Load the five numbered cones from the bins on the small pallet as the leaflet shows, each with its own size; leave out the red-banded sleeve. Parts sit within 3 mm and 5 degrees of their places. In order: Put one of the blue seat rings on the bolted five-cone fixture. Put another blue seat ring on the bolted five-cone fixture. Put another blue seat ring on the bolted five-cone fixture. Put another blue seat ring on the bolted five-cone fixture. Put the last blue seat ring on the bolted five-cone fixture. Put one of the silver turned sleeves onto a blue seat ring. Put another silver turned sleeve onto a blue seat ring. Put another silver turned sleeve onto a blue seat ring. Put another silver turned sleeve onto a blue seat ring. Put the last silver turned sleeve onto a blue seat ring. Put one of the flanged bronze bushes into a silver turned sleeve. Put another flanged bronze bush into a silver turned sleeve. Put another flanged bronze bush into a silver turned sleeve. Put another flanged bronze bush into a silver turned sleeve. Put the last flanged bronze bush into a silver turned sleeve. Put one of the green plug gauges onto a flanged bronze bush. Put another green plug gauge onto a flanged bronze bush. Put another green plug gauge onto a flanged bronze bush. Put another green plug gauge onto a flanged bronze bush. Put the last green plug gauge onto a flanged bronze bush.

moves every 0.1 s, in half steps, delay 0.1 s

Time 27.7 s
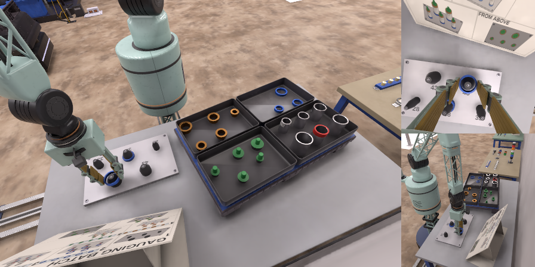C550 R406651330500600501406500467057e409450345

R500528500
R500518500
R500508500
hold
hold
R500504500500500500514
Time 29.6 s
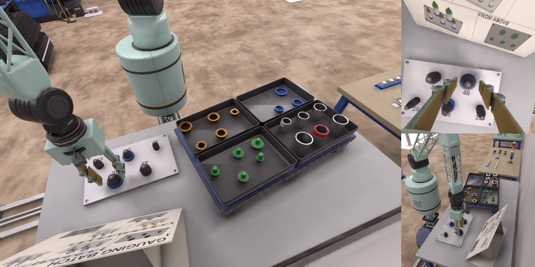C550 R406644330500600499406500467071e411441352

R537416519502502501500
R561430531503504499500
R579452538504506500500
R588470544504508500500
R595484549504510500500
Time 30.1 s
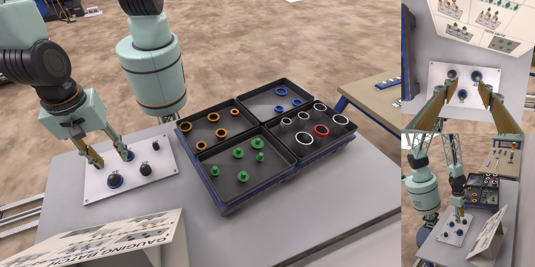C550 R423624338499600500404499471066e427425365

R596492551503510499500
R598496552503508497500
R598500552503508497500
R596502551505510498500
R595502553505512498500
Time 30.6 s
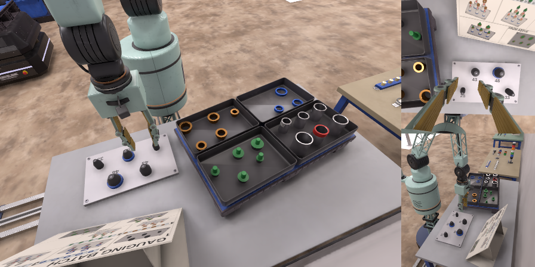C550 R447623350499600501402499478066e448422369

R593500552505512498500
R593500552503512499500
R594500551503512499500
R592498550504512500500
R592496550504512500500
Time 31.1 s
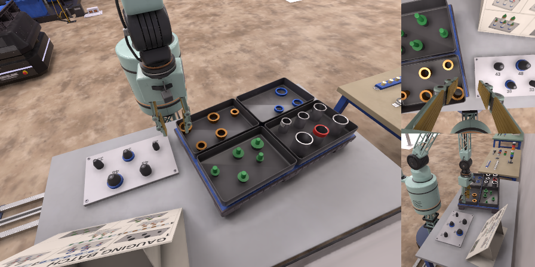C550 R475623366499600503401499487066e472421375

R593494548503512499500
R594492546503512499500
R594490544505512498500
R597488543505510498500
R599488544505508498500
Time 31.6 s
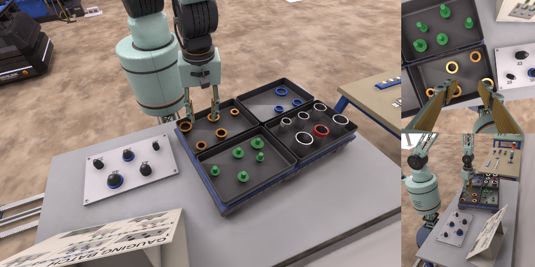C550 R498624380498600504400499496066e496422386

R599488544505508498500
R599488544504510495500
R597488548504510495500
R599488548505508498500
R600490546505508498500
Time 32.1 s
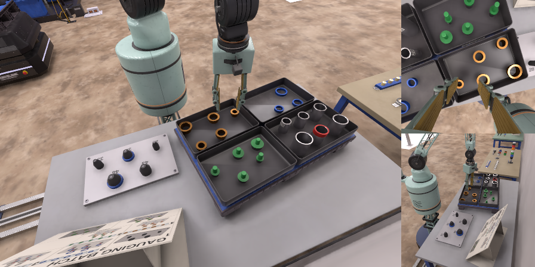C550 R526623395499600505400499505066e514422402

R599492548506510496500
R598492552504510495500
R599492553504510495500
R599496555506510496500
R598496552506508496500
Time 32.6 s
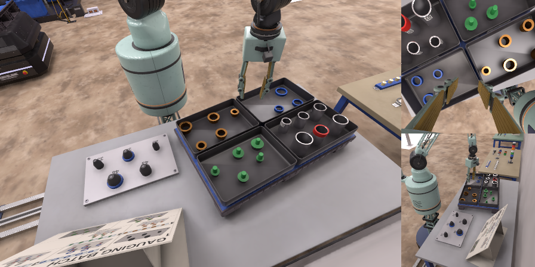C550 R549622408499600507401499514066e528423417

R597498554504508495500
R596500556504510495500
R592504554504510495500
R583508551506508496500
R568512540504508495500
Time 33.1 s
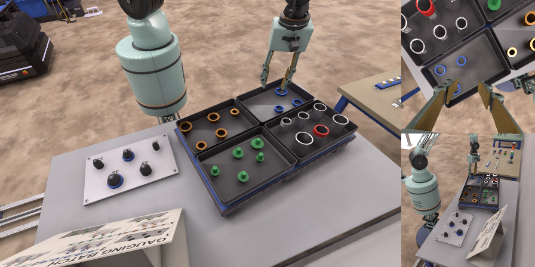C550 R574623422500600508402498522066e539428430

R553516530504508495500
R535516520
R517514511
R507508505501502496500
hold
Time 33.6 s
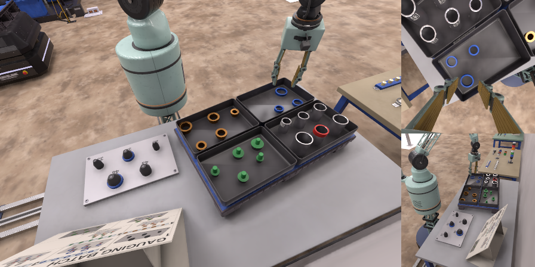C550 R584627428502600509403499526066e545431433

hold
hold
hold
R501508498
R501518496
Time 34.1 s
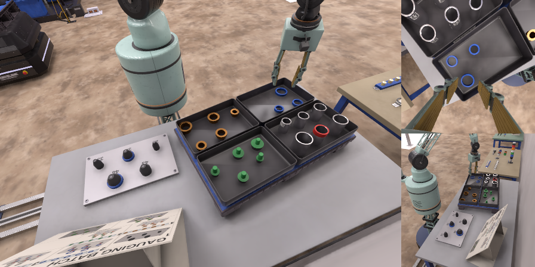C550 R584627428503599510404500527066e545432432

R503532497
R502542501
R500542500
R500536500
R500526500
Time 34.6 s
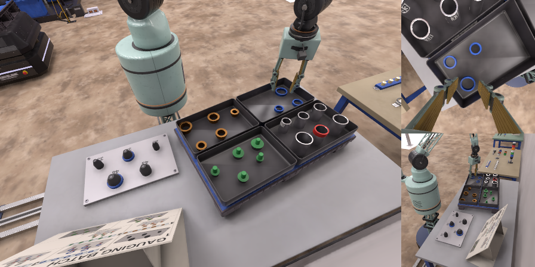C550 R584637427502599510404500527066e552440430

R500516500
R500506500
hold
hold
hold
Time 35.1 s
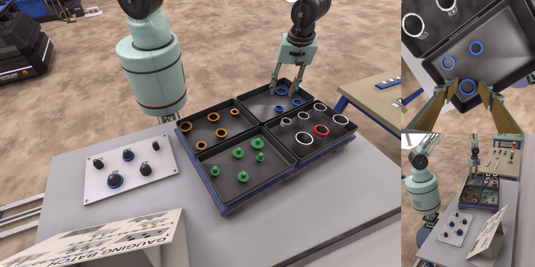C550 R584639427503599510404500527066e553441429

R500500500500500500460
R500500500500500500460
R500500500500500500460
R500500500500500500460
R500500500500500500490
R500500500500500500490
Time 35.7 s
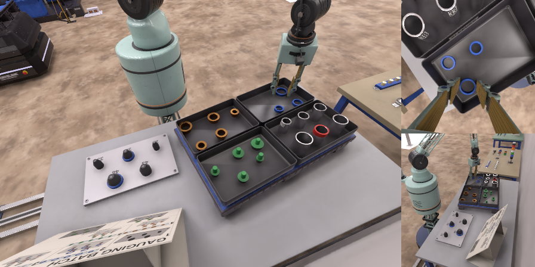C550 R584640427503599510404500527053e553441429

R500500500500500500490
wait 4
R500490500
R501474498
R495452496
R488436493502500501500
R466430482502498501500
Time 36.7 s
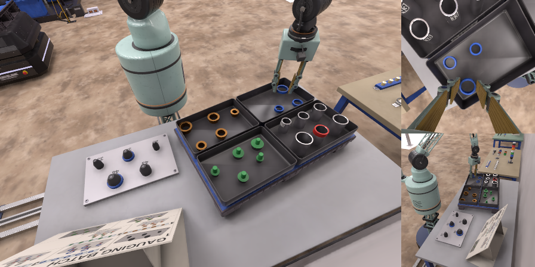C550 R584632427503599510404501527053e546433431

R444436467501494503500
R425452455501492503500
R413470448501490503500
R408488444499490502500
R406498443499490504500
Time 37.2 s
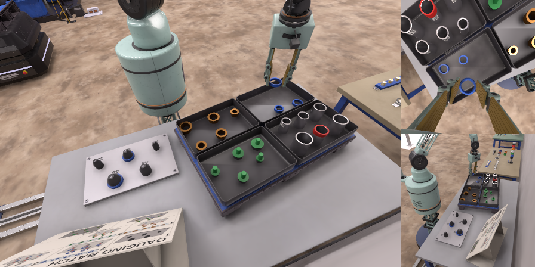C550 R566618416504599511402502520053e528422422

R404506444498490506500
R404508444498490506500
R404508444498490506500
R404508444499490504500
R404510444499490504500
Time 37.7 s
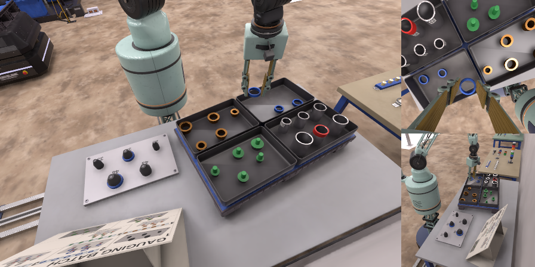C550 R540619400503599511401502511053e515420406

R404510444498490506500
R401510445498488506500
R401510445496488505500
R403510446496490505500
R403510446498490506500
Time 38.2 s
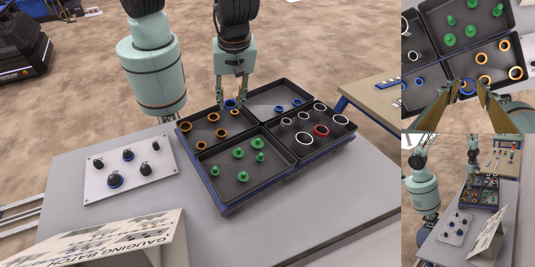C550 R515620385503599511400502501053e498420390

R403512446498490506500
R403512446498490506500
R403510446498490506500
R403510446498490506500
R403508446498490506500
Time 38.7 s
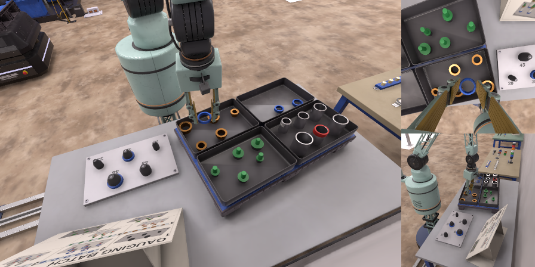C550 R489621369502599512400503492053e477421377

R403508446498488506500
R404508444498488506500
R405510442498490506500
R406510443498490506500
R406512443498490506500
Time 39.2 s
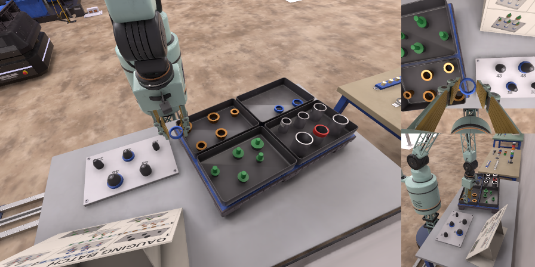C550 R463623354501599512402503482053e456424367

R406520445498490506500
R409530446498488506500
R421544451498488506500
R433554458498490506500
R455560471496490505500
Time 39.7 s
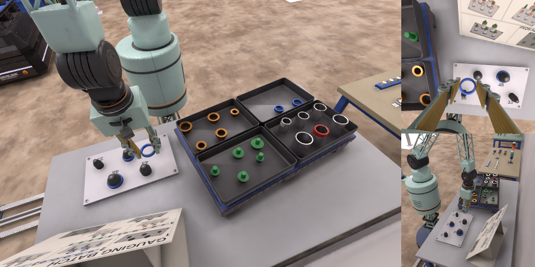C550 R440631340499599512404503472053e439434355

R475556486496492505500
R490540494496494505500
R495524496
R498512499
R500504500
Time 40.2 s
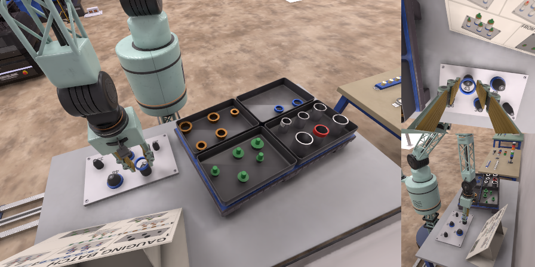C550 R435642337497599510405500467053e438442348

R500500500500498500500
hold
hold
hold
R500508500
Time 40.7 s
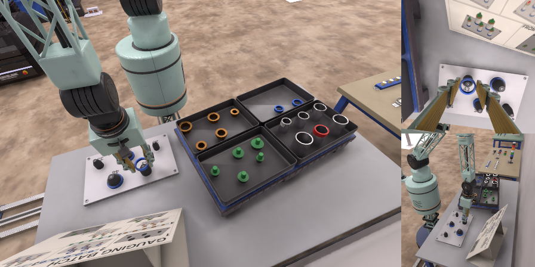C550 R435642337496599510406500467053e438442348

R501520498
R501534498
R500540500
R500542500
R500538500
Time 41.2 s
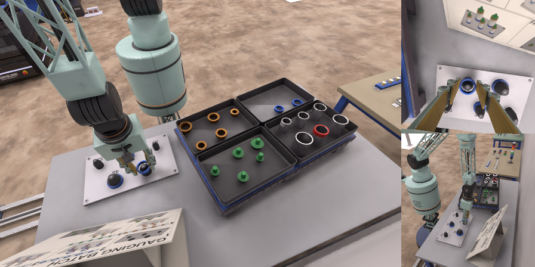C550 R435650337496599511406500467053e438450341

R501530498
R500518500498500499500
R500508500
hold
hold
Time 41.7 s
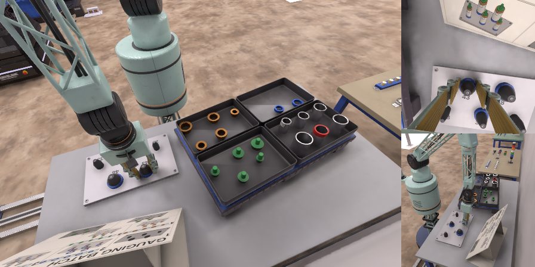C550 R435655337497599510406500467053e438454338

R500504500500500500514
R500504500500500500513
hold
hold
hold
hold
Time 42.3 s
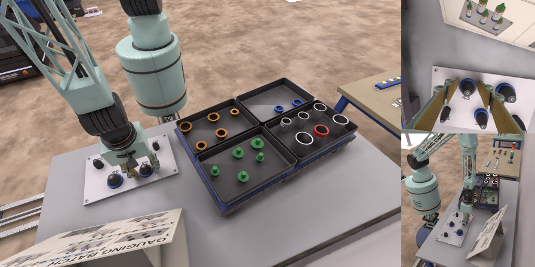C550 R435656337497599510406500467066e438454338

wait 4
R498500499
hold
hold
hold
R500488500
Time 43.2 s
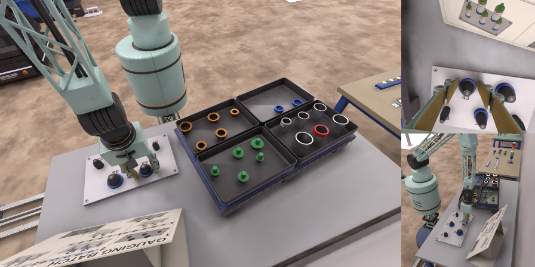C550 R435656337497599510406500467066e438454338

R500472500
R500448500
R502430501500500500484
R507412505500498500500
R518406509500494500500
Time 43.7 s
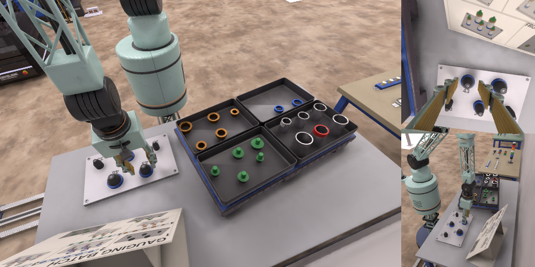C550 R435640337497600509406500466065e438440350

R544418520498490499500
R569434532499488497500
R588456539501488498500
R596472545501488498500
R600486546499488497500
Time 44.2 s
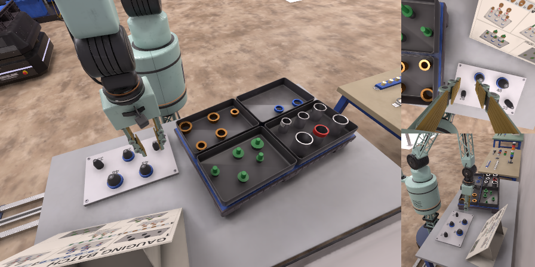C550 R454624346496600506410499457050e454424367

R601494549500488496500
R601498549500488496500
R604502548500488496500
R602502552500488496500
R601502549500490494500
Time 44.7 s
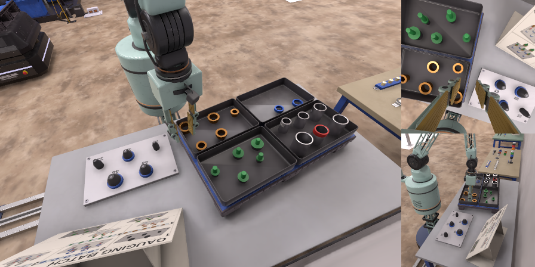C550 R482622359496600502416498446050e477422376

R601502549500492494500
R599502548498492495500
R599502548498492495500
R599502548500490496500
R601502549500490496500
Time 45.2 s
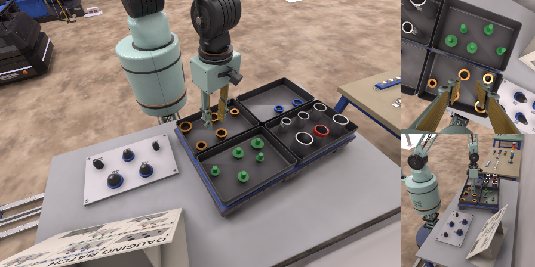C550 R509622371498600500422499437050e498422388

R603502550500492496500
R601500549499490493500
R602502547499490493500
R601500549500490496500
R604500548500490496500
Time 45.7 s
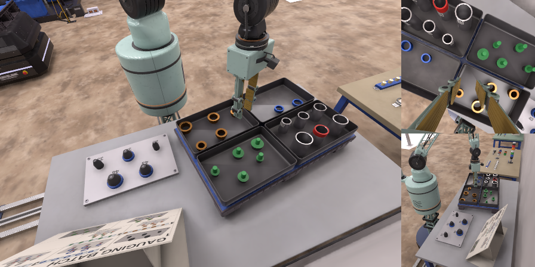C550 R539622385501600497430498428050e516422403

R605500551499490493500
R604502552499490493500
R604502552500488494500
R605502551500488494500
R603502550500488494500
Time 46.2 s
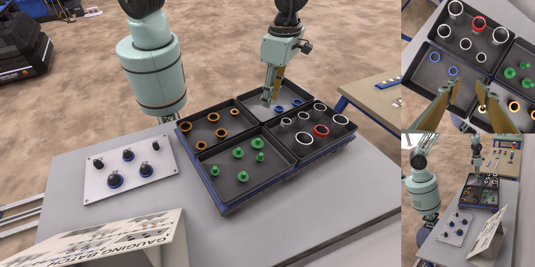C550 R564622396503600495437498422050e530425418

R602504552500488494500
R598508550500488494500
R592510545501488492500
R576514537501488492500
R558518528500488494500
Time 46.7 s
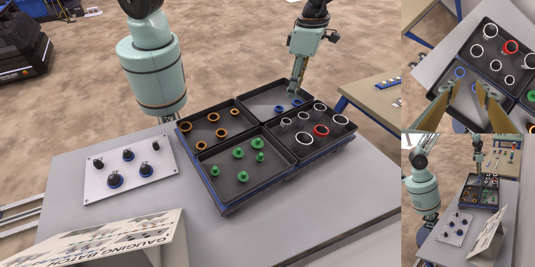C550 R589623408506600494446499416050e542430429

R537518519500492494500
R517516511
R505512504501498496500
hold
hold
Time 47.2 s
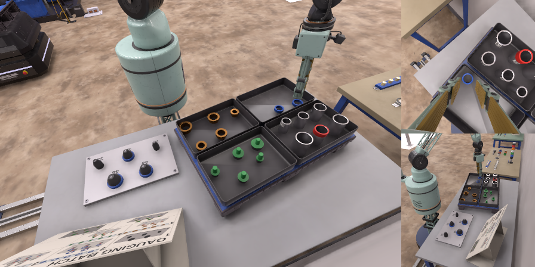C550 R594627410508600495449500414050e546433430

hold
hold
R502508501
R502516501
R503530499
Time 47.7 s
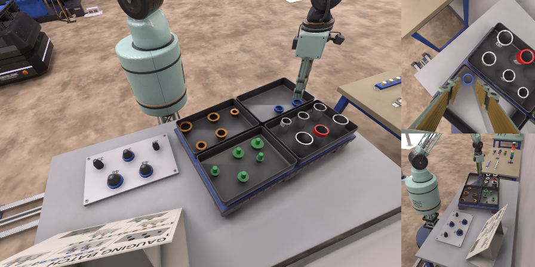C550 R595629410509599495449500414050e547434430

R500540500
R500546500
R500540500
R500526500
R500514500
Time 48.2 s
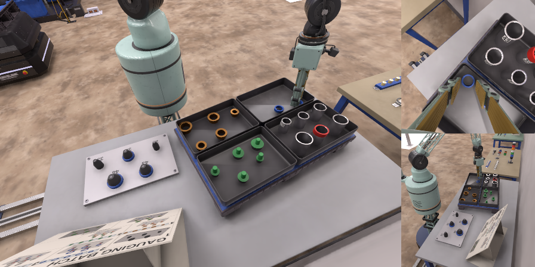C550 R595639410509600495449500414050e554442427

R500506500
hold
hold
R500500500500500500460
R500500500500500500460
R500500500500500500460
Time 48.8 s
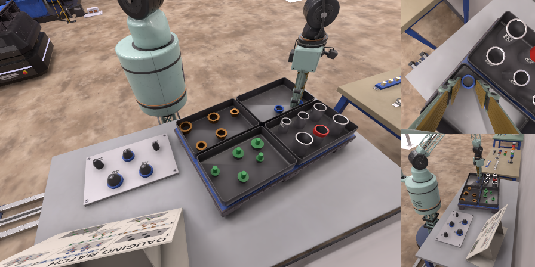C550 R595639410509599495449500414046e554443427

R500500500500500500490
R500500500500500500490
R500500500500500500490
hold
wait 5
R500488500
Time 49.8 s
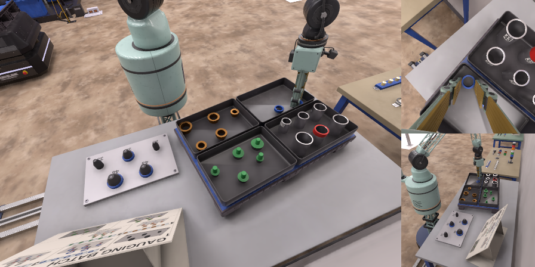C550 R595639410509599495449500414043e554443427

R500474500
R497452501
R498434499500500500500
R490418494500504500500
R477414487499506502500
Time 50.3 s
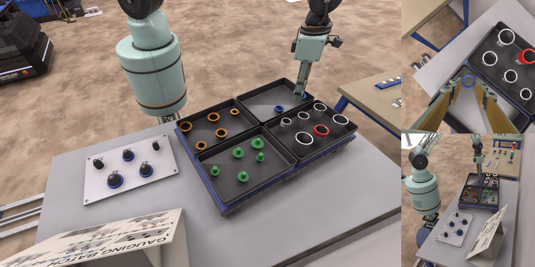C550 R594625410510599494448500415043e544432430

R455428473501508503500
R433446458501512503500
R416468447502514501500
R409482446499512502500
R406498445499512504500
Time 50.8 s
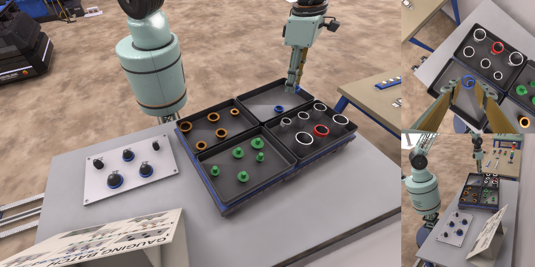C550 R575612399510599494440502420043e526419425

R406504445499512504500
R406508445499514504500
R404508449500514504500
R404508449500512504500
R402508448499512504500
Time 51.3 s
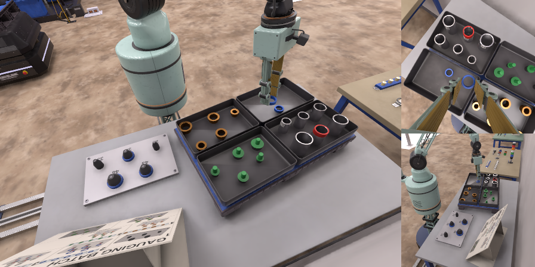C550 R550613385509599494431502428043e514417412

R402508450499512504500
R403508452499512504500
R403506452500512504500
R403504452501512503500
R402502450501512503500
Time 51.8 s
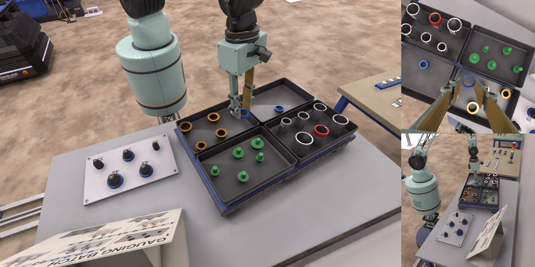C550 R523617373507599492423500436043e501417398

R401500452501512503500
R399500451501512503500
R397498450499512502500
R395498449499512502500
R394500453501512503500
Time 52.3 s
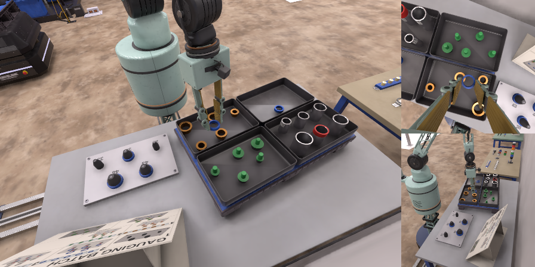C550 R496619363507599491416501446043e483418384

R394502458501512503500
R394500458499512504500
R393498461499514504500
R392500463498512506500
R390502467498512506500
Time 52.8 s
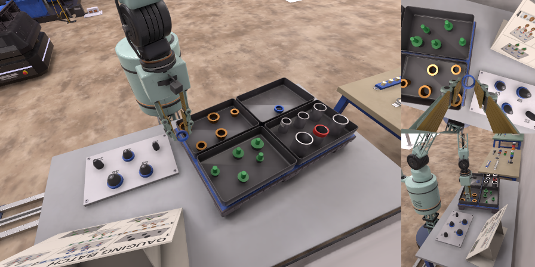C550 R467621355507599491410502456043e459420373

R393502470500510504500
R392500474500508504500
R389502475500514504500
R389502477498514506500
R389500481498512506500
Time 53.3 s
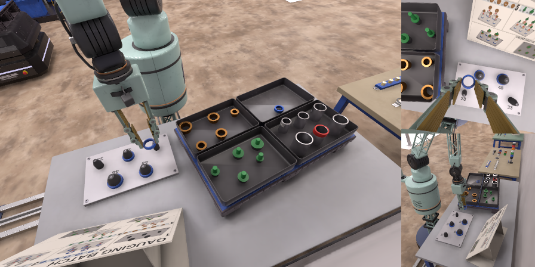C550 R438624350506599490406502466043e434422368

R388500483500512504500
R387502485500514504500
R387504487500514504500
R387504491500512504500
R388510494500512504500
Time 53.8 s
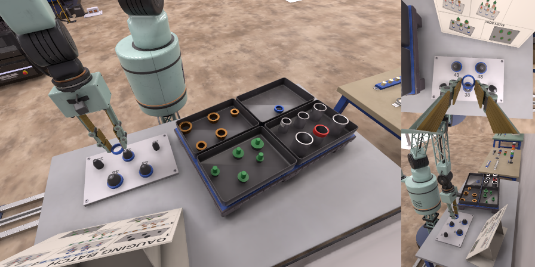C550 R409627349505599490403502477043e408425369

R392518495500514504500
R401530499500514504500
R413536497500512506500
R436542494500512506500
R462542498500510504500
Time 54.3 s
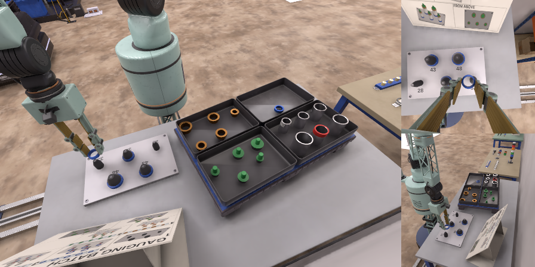C550 R386637351503599490401502488043e387435366

R480532496499508504500
R491522496
hold
hold
hold
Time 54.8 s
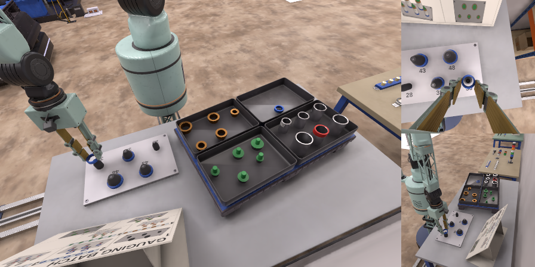C550 R383642350501599489400500492043e384440362

R500502500
hold
hold
hold
R500508500
R502520501
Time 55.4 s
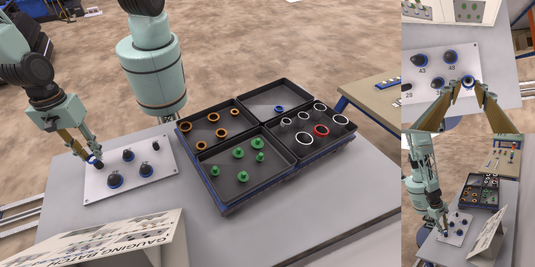C550 R383643350501599489400500492043e383441362

R501532498
R500540500500502500500
R500542500
R500540500
R500530500
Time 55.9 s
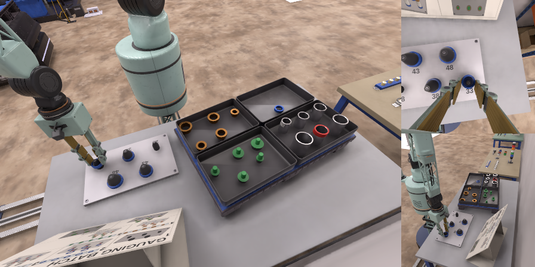C550 R383653350501599489400500493043e380451354

R500520500
R500508500
hold
hold
R500504500500500500514
R500504500500500500513
